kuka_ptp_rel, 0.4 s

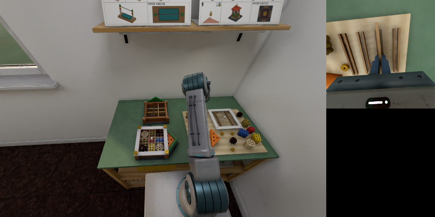R joints 0 56 -28 88 34 45 49, 607 -181 47, 1 1 -100, 100 -2 1, 5. Torso joints 559. Base. Camera 4 144 772, 69 -5 -72, -7 -100 0

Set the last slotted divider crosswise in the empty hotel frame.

PTP_REL {A1 -0.53, A2 -1.58, A3 -0.64, A4 0.36, A5 -0.74, A6 1.22, A7 0.29}
GRIP(0.0)
